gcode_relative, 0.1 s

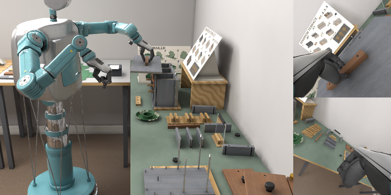R 460 -310 303, 0 -1 -100, 100 0 0, 0, tips 21 44 80, 17 47 124, 6 43 74. L 490 360 267, -4 14 -99, -95 -30 0, 13, tips 15 -34 124, 23 -62 125, 6 -63 126. Base. Camera 996 -1609 788, -23 90 -36, 97 25 2

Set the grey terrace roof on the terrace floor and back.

T2 G91 G1 X17.3 Y6.0 Z-0.6 A0.1 B-0.3 C0.9 S0.0
T2 M100 (thumb) 1.2 0.1 0.0
